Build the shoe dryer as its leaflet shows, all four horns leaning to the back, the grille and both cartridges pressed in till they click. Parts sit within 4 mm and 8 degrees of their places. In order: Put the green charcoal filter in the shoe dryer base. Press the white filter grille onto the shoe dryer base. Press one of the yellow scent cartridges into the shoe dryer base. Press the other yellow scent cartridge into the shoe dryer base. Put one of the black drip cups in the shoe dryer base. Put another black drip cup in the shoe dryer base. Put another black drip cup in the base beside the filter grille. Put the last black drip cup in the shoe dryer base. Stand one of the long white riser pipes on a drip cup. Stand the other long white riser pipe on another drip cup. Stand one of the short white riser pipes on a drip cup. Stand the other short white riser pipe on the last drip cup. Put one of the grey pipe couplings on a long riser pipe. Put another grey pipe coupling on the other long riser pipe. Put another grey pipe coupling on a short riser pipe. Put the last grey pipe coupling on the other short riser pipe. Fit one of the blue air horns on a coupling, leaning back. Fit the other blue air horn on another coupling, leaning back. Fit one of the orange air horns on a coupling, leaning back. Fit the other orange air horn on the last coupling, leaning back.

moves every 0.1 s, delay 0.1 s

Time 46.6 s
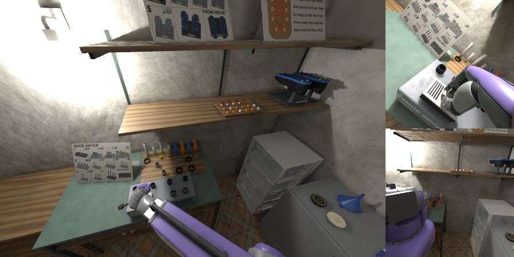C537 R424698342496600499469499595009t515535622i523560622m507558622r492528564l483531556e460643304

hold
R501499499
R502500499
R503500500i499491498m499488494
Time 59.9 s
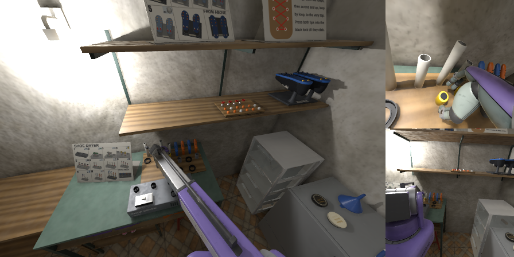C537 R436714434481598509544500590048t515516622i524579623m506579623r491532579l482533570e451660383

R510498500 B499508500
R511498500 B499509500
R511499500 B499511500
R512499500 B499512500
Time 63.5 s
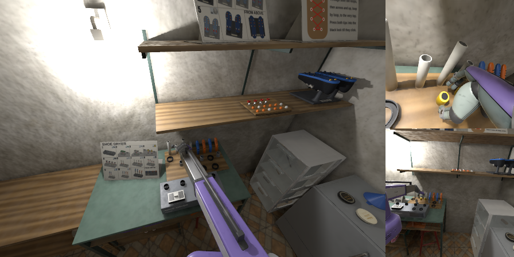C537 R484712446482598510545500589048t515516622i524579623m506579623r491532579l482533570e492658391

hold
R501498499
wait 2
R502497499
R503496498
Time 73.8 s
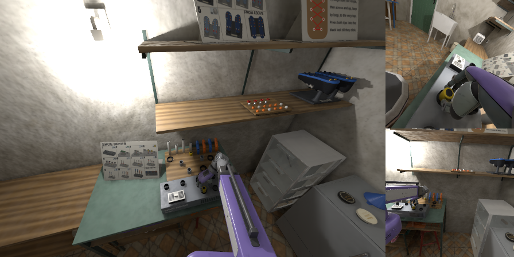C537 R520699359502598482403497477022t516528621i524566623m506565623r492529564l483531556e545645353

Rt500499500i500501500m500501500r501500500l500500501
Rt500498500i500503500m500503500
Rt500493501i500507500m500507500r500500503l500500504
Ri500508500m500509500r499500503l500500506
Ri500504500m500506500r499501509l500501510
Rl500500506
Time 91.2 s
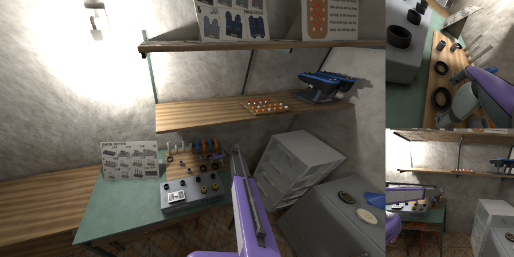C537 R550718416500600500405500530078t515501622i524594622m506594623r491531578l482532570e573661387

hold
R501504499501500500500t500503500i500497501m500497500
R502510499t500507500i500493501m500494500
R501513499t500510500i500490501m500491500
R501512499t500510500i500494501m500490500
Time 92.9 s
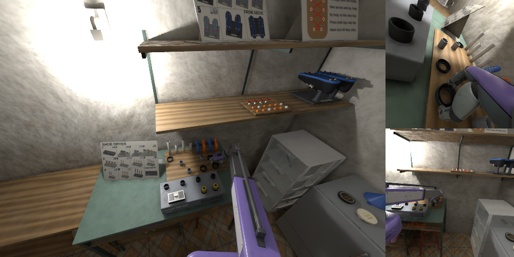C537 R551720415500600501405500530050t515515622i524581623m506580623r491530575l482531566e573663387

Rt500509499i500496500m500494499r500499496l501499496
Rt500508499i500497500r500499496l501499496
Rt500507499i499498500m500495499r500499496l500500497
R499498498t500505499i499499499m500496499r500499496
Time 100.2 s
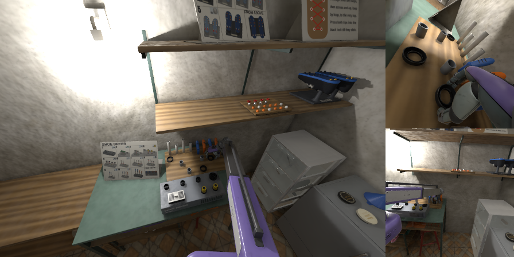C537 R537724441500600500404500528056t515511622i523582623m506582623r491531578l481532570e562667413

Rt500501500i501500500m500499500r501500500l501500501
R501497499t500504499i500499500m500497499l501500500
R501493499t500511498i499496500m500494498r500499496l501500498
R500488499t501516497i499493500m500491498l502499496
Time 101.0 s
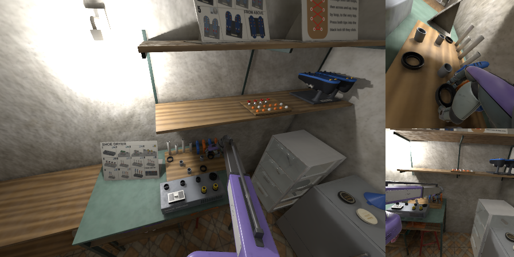C537 R537718441500600500404500528051t515514622i523581623m506580623r492530573l483531565e562662413

Rt500506500i500498500m500496500r500499496l501499496
Rt500504500i500499500m500497500r500499496l501501498
R500497497t500502500m500498500r500500497l500501500
R499491489i499500500r500501500l500501503
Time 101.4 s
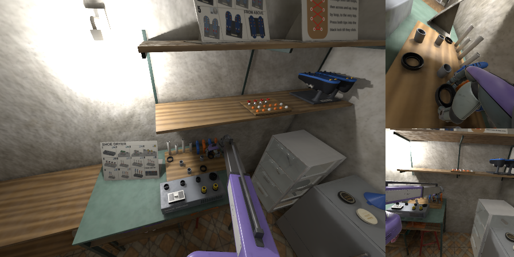C537 R537718441500600500404500528052t515513622i524581623m506581623r492529569l484530560e562662413

R497484479501499500500t500502500m500499500r500501502l500501505
R491479467501497500500t500502500r499501503l500501505
R485477458500496500500i501500500r499501503l500501505
R480477453499496500500
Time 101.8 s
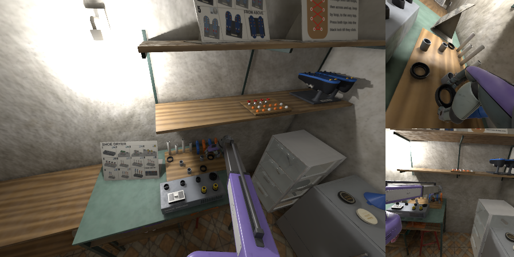C537 R536713434500600501404500527053t515513622i523582623m506581623r492530572l483531564e560657405

R478478453499496501500t500503500m500498500
R477480454500496501500i500499500l500500501
R476481453500496500500t500504499m500497499r500499498
R475481452499496500500l501500500
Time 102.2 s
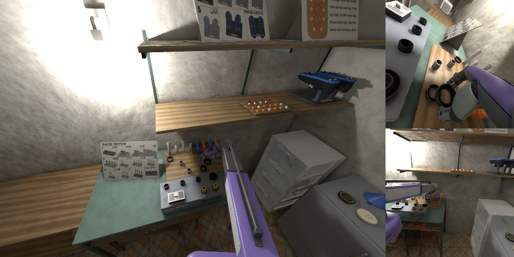C537 R525703412500600501402500520053t515513622i524582623m506581623r491531574l482531566e553649387

R476482452499496501500
R476485452500496501500r500500498l501500500
R476489452500496500500t500505500i500498500m500497500r500500497l501500499
R478496456499497500500m500496500r500499496l501500498
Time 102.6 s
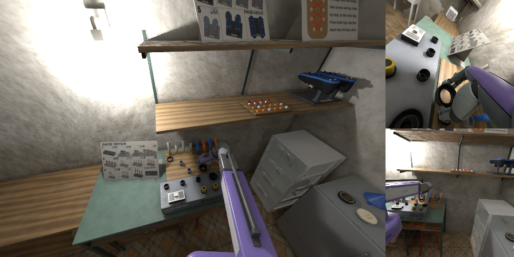C537 R520693393500600501401500516053t515514622i524582623m506581623r491530573l483531565e549640369

R481502461499497501500r500499496
R487505470r500500496
R492505480499498500500t500504499m500498499r500500498
R496503490t500503500i500499500r500500499l500500501
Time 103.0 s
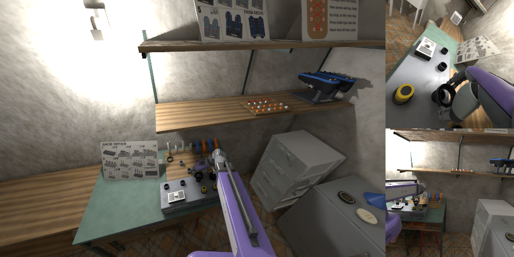C537 R513694378500600501401500513052t515514622i524581623m506580623r492530570l483531563e542639354

Rt500502500r500500501l500500503
R501499500500500501500i499500500r500500502
Rm500499500l500501504
Rt500502499r500501502
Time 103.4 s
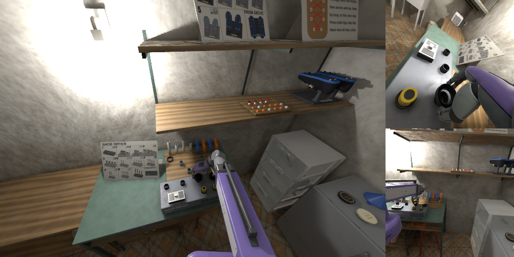C537 R512695377500600500401500512053t515513622i524581623m506580623r492530573l482531565e541640352

Rt500503499i500499500
Rt500504499m500497500r500500499l501500501
Rt500507500i500497500m500495500r500499496l501500498
Rt500507499i500496500l501500496
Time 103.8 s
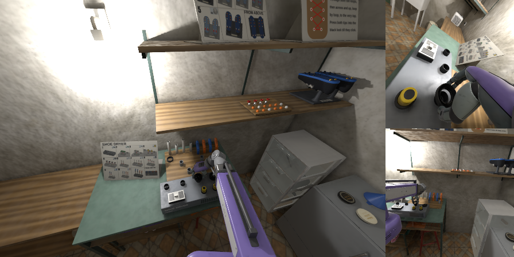C537 R512695377499600500401499512052t515514622i523582623m506581623r492530574l482531566e541640353

Rr500499496l501500496
Rt500505499i500498500m500496499r500499496l501500497
Rt500504500i500499500m500497499r500500497l501500499
Rt500502500m500498499r500500499l501500501
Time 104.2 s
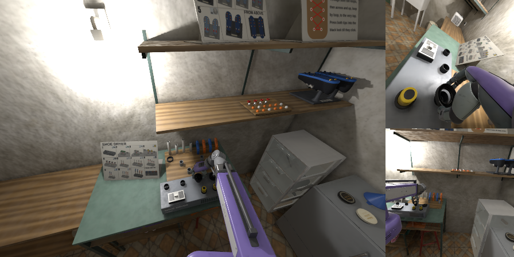C537 R512695377499600500401499512052t515514622i524581623m506580623r492529569l483531562e541640353

R502501500r499501502l500500503
R502503499t500502500i500499500r499501503l500500504
R502505499i500500499m500498500r499501503l500500504
R501507499t500502500i500501500r500500502l500501504
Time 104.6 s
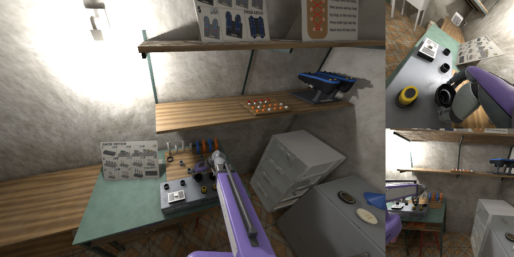C537 R512696377499600500401499512053t515513622i524581623m506581623r492530572l482531564e541641353

R501509500t500502500m500499500r500500502
R501511500l500501503
R501510499t500501500i500499500r500500501
R501508499
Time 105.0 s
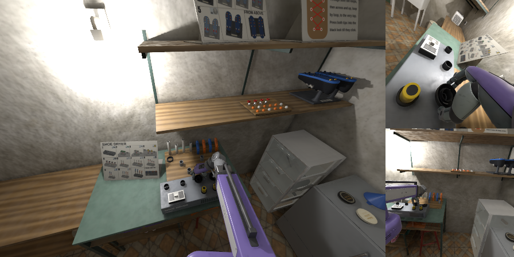C537 R512700377499600500401499512054t515513622i524583623m506581623r492530575l482532567e541644353

R501505499t500504499i500498500m500496499r500500499l501500500
Rr500500497l501500499
Rt500503500m500497500l501500498
hold
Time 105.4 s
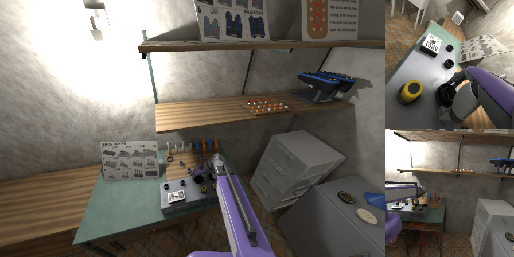C537 R512702377499600500401499512052t515514622i524582623m506581623r492530574l482532567e542646353

hold
Rt500501500i500499500m500499500r500500499
R501500500t500500499i500501500m500500499r500500501l500500501
Rt500499500
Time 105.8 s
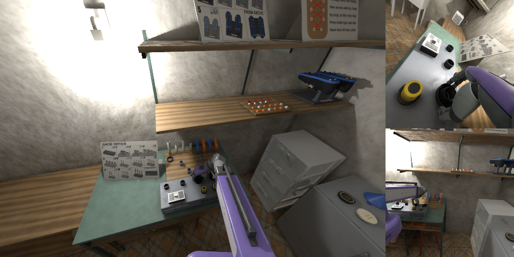C537 R512702377499600500401499512053t514514622i524582623m506582623r492530573l482532566e541646353

Rt500499500i500501500m500501500
Rt500499500i500501500m500501500
Rt500498500i500502500m500502500
Rt500495500i500505500m500506500
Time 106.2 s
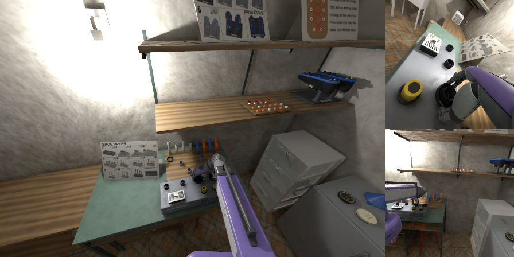C537 R512702377499600500401499512055t514513622i524583623m506583623r492530574l482532566e541646353

Rt500495500i500505500r500500502l500500502
Rr500501502l500501502
Rt501499500i500501500m500501500r500501502l500501502
R500494499t501496500i500503499m500503500r499501502l500501502
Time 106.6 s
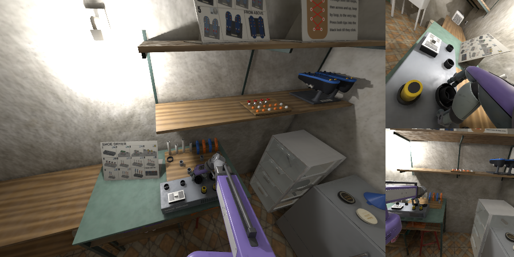C537 R512702377499600500401499512066t514508622i524589623m506588623r492531576l482532568e541646353

R501488500t500494500i500505499m500506500l500500502
R502484504t500494500
R504484511500499500500
R506491521500497500500l501500501
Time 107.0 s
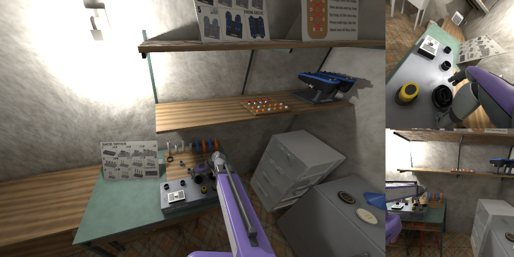C537 R513698378500600500401499512077t515502622i524593622m506594623r491532578l481532570e542643353

R508499531500495500500
R510507538500494500500
R512512541500494500500
R514519541500495500500
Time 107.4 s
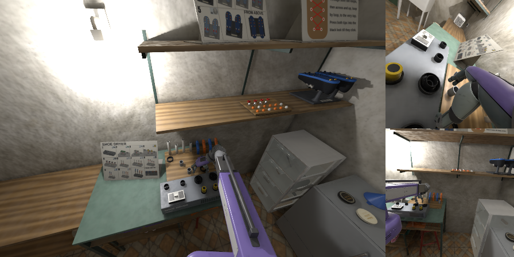C537 R516698392500600500400500504078t515501622i524594622m506594623r491532579l482532570e544643367

R515526539500495500500
R515529535501495500500
R514528530501496499500
R511521522501497499500
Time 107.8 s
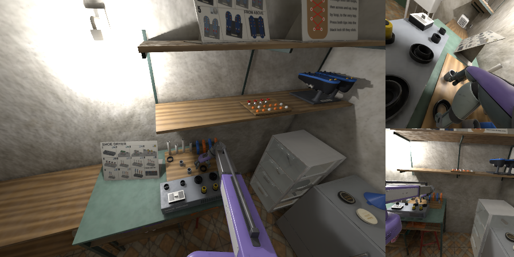C537 R519707409500600500400500496078t515501622i524594622m506594623r491532579l482532570e545650388

R507514515
R504508508
hold
hold
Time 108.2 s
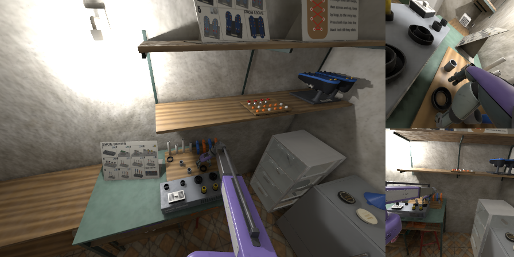C537 R521713415500600500400500494078t515501622i524594622m506594623r491532579l482532570e548656396

hold
hold
R501504499500499500500t500501500i500494501m500499500
R501509499t500504500i500490501m500495500
R500512499t500508500m500492500
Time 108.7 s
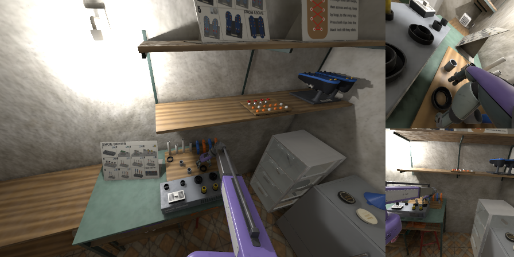C537 R521713415500600500400500494078t515501622i524594622m506594623r491532579l482532570e548657396

R500511500500500501500t500510500i500494500m500490500
R500507500t500504500m500498500
R501503499t501518498i499489500m500491499r501499496l501500498
Rt500497500i500499500m500498500r500500499l500500501
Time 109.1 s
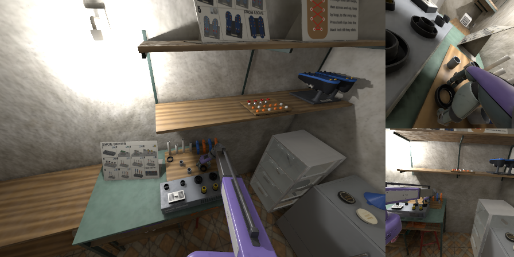C537 R521718415500600500400500493060t515509622i524583623m506585623r491532579l482532570e548661397

Rt500497500i500499500m500499500l500500501
Rt501511498i499490499m500495499r500499498l501500500
Rt502529494i499484499m500485497r500499496l502499496
R501498499t502533492i498481498m500483497
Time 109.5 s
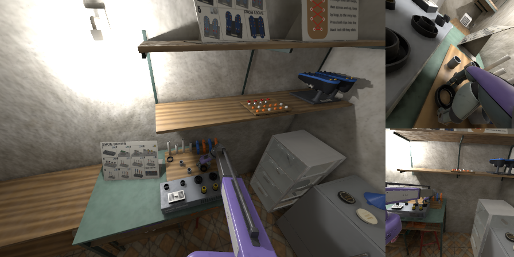C537 R521719415500600500400500493054t515512622i524580623m506582622r491531578l482532570e548662397

R501494499t502524495i499485499m500489498r500499496l502499496
R500489499t502518497i499487499m500492499r500499496l502500496
R500485499t502513498i499490499m500495499r500499496l501500496
R500484499t501509498i499492499m500497499r500499496l501499496
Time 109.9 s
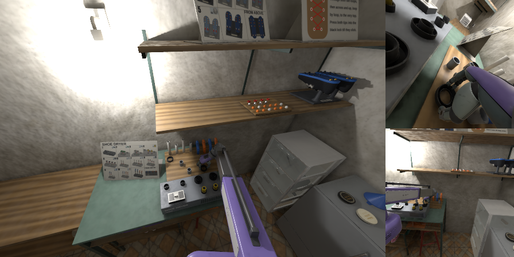C537 R521718415500600500400500493050t515514622i524579623m506579622r491530574l483530565e548660397

R501488500t501507499i499494500m500498500r500499496l501500497
Rt501505499i499495500m500499500r500499496
Rt501503499i499495500l500501500
Rt501502500m500499500r500501499l500501502
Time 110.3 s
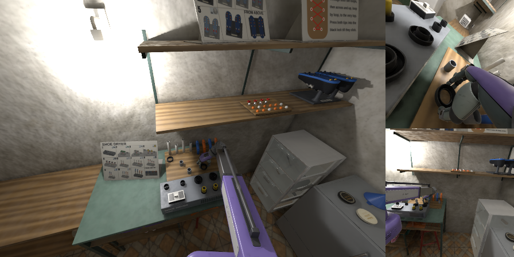C537 R525715413500600500400500494051t515513622i524580623m506580623r492529570l484530560e551658394

R499498498t500501500i500496500r500501501l500501504
R493492492t500501500m501500500r500501503l500501505
R486485486r500501503l500501505
R477478478t500501499m500501500r500500503l500500505
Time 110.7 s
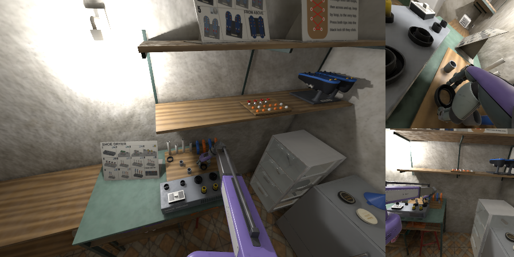C537 R519717413500600500400500493053t515512622i524579623m506580623r492530570l483531562e545660393

R471473472r500500502l500500504
R467470468500500500500
R466471466t500504500i499496500m500498500
R466474465t500509499i499493499m500496499r500500498l500501500
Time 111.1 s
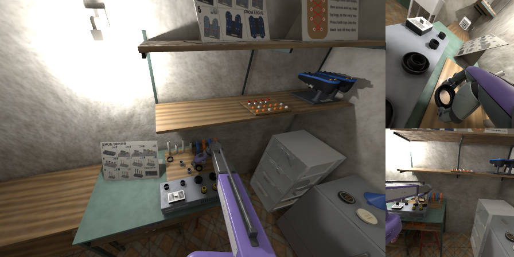C537 R510703406500600500400500493053t515512622i524579623m506581623r492530575l483531566e537646385

R467478462t501514498i499491499m500494499r500499496l501500497
R468481459t501511498i499492499l501500496
R468485458t501507499i499493500m500497500r500499496l501500496
R471494461t501505500i499494500m500498500r500499496l501500496
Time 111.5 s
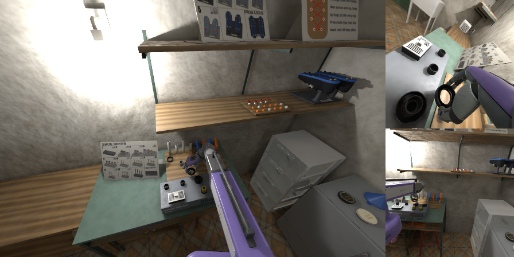C537 R498694387500600501400500494051t515513622i524579623m506579622r492530572l483531564e528640367

R475501466t501503500i500495500m500499500r500500496l501500498
R481505473t500502500r500500498l500500501
R488506482i500496500m501500500r500501501l500500503
R495504491t500502499r499501502l500500504
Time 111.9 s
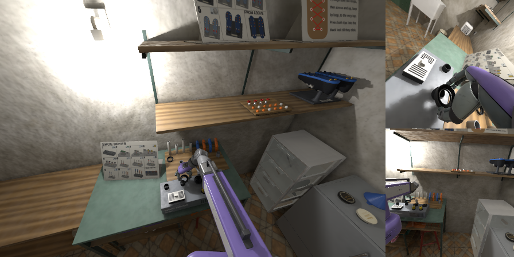C537 R486694373500600500400500494052t515512623i524579623m506580623r492529569l483531561e520639354

Ri499497500m500501500r499501503l500500505
R501499499r499500503
Rt500501500r500500502l500501504
Rt500503500i500495500m500498500
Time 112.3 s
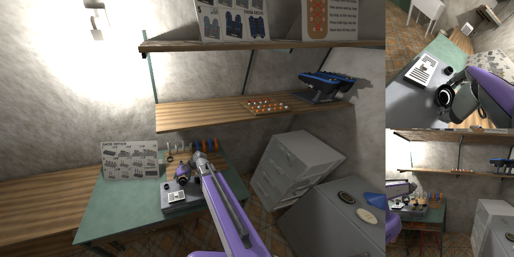C537 R485695371500600500400500494053t515512622i524579623m506581623r491530573l482531565e519640352

R501501500t500505500r500500498l501500500
R501503500r500500497l501500498
R501505500t501504500i499496500
R501507500t501503500i499497500m500500499l501500500
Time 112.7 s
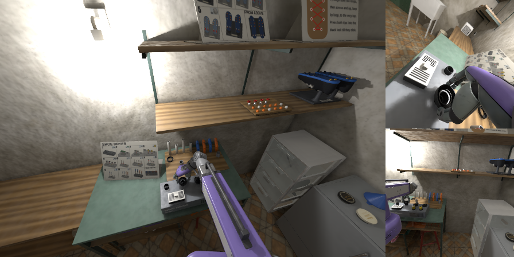C537 R485696371500600500400500494052t515512622i524579623m506580623r492530574l483531565e519641352

R501510500r500500499l500500502
R501511500t501502499m500501500r500500501
R502509500t501504499m500500501
R502507499t501506499i500495499m500498500r500500499l501500500
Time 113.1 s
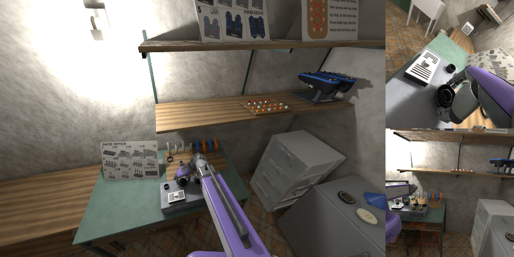C537 R485700371500600500400500494053t515511623i524579623m506580622r492530573l482531565e519644352

R501503499t500509499i499493499m500496499r500499496l501500498
Rt500509499i499491499m500495499l502500496
Rt500506499i499494500m500497500r500499496
Rt500505499i500495500m500499500r500499496l501500497
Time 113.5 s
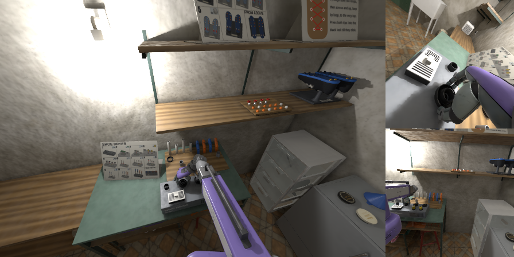C537 R485702371500600500400500494052t515513622i524579623m506579622r492530572l483531564e519646352

Rt500503500i500496500r500500498l500500499
R501500499t500501500i500498500m500499500r500500501l500500501
Rt500499500i499500500m500499500
R501500500m500501500
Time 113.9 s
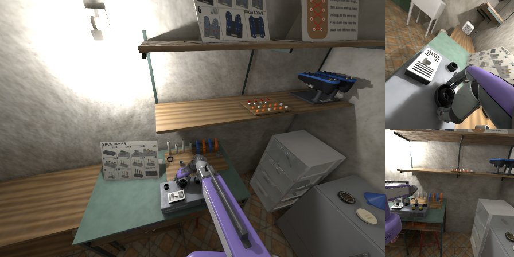C537 R485702371500600500400500494053t515512622i524579623m506580623r492529570l483531561e519646352

Rt500499500i500501500
Rt500499500i500501500m500502500
Rt500497500i500503500m500503500
Rt500494500i500508500m500507500r500501502l500500502
Rt500496500r500501503
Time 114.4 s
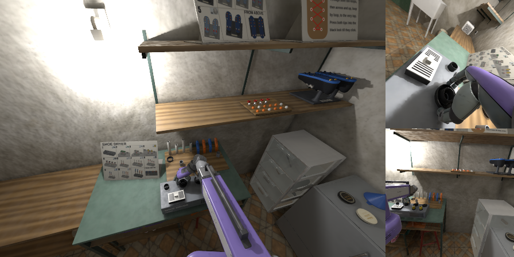C537 R485702371500600500400500494056t515510622i524581623m506581623r492529571l483531562e519646352

Rr499502505l500500502
R501498499i500501500r499501503l500500502
R501492499t500497499i500503499m500504500r499501504l499502506
R500485500t500495499i500505499m500506500
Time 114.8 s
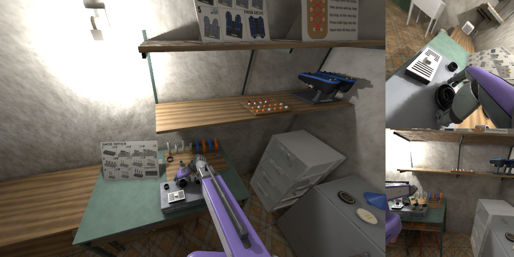C537 R485702371500600500400500494067t515506622i524589623m506588623r491531575l483531564e519646352

R498481505500502500500t500496500l500501505
R495482511500505500500
R491488520500508500500l500500501
R487496528500511500500
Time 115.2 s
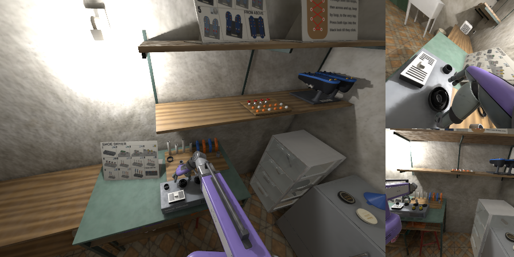C537 R484695373500600500400500497077t515501622i524593622m506593623r491531578l482532570e518640354

R483504537500515500500
R479509543501517500500
R478513545501518500500
R478515546501518500500
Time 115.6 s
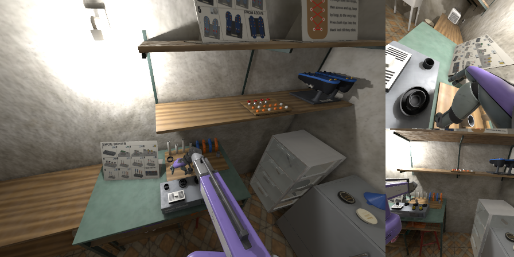C537 R477696388501600499401501517077t515501622i524593622m506594623r491531579l482532570e512641363

R478515546501518501500
R478515546501518501500
R479516545501517500500
R478516546501517500500
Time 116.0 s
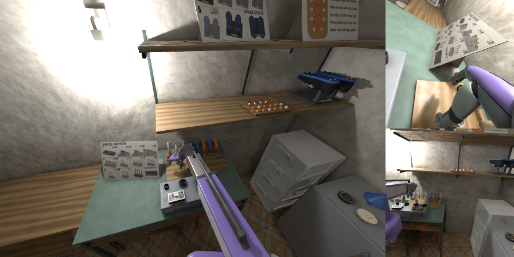C537 R464701408500600499409501540077t515501622i524593622m506594623r491531579l482532570e499645378

R477516546502517500500
R479516544502517500500
R481515539501515500500
R484513533501513501500
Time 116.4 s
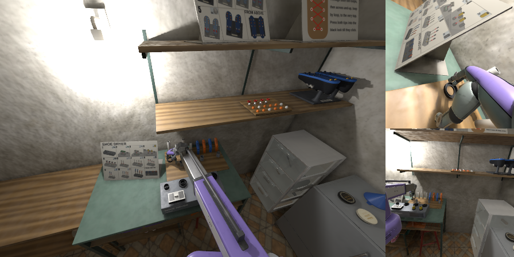C537 R456707425501600499419501559077t515501622i524593622m506594623r491531579l482532570e488652391

R489510524502509500500
R493506516502506500500
R497502507501503500500
hold
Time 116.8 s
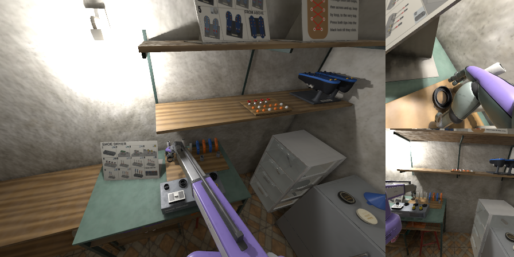C537 R449713439501600500430501571077t515501622i524593622m506594623r491531579l482532570e481656399

hold
hold
hold
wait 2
R500505499t500502500i500493501m500498500
